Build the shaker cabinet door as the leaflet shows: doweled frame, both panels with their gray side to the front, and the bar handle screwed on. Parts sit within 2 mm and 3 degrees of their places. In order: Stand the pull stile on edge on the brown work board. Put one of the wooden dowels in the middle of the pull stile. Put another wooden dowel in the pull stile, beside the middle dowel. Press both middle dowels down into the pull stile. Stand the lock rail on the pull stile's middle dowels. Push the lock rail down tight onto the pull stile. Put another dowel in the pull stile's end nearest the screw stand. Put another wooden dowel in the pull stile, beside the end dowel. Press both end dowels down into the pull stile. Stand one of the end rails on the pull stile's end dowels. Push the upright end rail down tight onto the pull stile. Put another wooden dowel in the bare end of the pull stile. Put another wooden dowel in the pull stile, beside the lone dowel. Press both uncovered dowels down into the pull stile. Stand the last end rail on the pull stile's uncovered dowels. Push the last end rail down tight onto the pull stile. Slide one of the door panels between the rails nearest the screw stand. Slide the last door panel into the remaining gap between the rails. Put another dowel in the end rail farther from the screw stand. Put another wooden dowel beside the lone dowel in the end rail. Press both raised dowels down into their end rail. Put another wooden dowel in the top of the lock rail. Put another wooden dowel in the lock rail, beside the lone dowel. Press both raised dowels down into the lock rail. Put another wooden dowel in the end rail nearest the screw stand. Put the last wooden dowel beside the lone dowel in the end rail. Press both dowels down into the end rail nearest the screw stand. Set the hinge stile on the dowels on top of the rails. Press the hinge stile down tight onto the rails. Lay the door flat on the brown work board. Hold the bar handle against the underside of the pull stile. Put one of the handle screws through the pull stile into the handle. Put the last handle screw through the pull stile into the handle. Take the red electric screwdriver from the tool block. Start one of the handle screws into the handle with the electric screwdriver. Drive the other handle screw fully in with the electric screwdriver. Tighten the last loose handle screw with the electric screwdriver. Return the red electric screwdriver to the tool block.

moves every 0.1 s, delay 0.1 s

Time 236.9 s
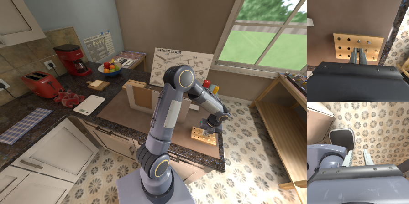C544 R585619180499600500541500409032e529568126 L586658334500600500593500464007e524552336 E565545

L491468499501501500500
L479464498
L466462496501501501500
L458460497501501501500
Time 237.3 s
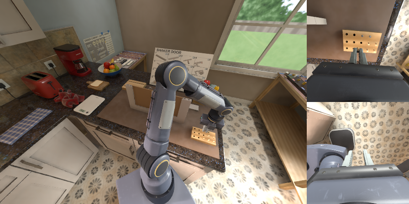C544 R585619180499600500541500409032e529567126 L580644334500600501593500463007e515546332 E565545

L457460500501501502500
L457460504501501502500
L457460506
L457461508
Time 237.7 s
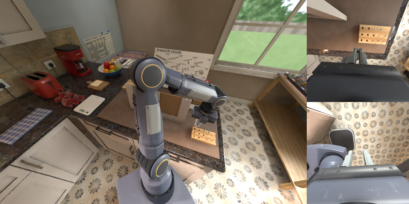C544 R586619180499600500541500409032e530567126 L563628335499600503592502462007e496538320 E565545

L457461510
L457462513500500502500
L457463515
L457464517499500502500
